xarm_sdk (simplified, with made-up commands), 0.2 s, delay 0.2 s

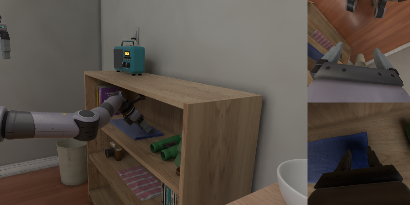R 617 -582 672, 49 -48 -73, -70 -72 1, 47. L 339 -44 1000, 0 0 -100, 0 100 0, 94. Camera -437 -872 1037, 95 23 -21, 24 -97 3
right.set_servo_cartesian([616.8, -582.4, 672.1, 179.4, -43.0, -43.8])
right.set_gripper_position(421)
left.set_servo_cartesian([339.0, -44.2, 999.6, -179.9, 0.0, -180.0])
left.set_gripper_position(850)

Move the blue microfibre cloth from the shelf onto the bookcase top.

right.set_servo_cartesian([620.1, -584.4, 669.6, 179.3, -43.2, -44.6])
left.set_servo_cartesian([338.8, -44.3, 999.6, -179.9, 0.0, -180.0])
